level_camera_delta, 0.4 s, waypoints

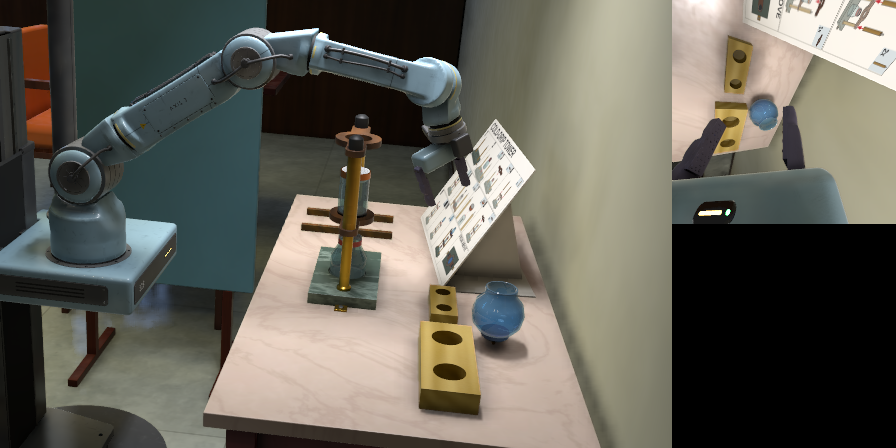R 268 454 1510, 39 92 5, 79 -37 49, 71. Camera 702, 3 35 94, 100 -7 0

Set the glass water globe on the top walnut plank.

R516539436465429481500
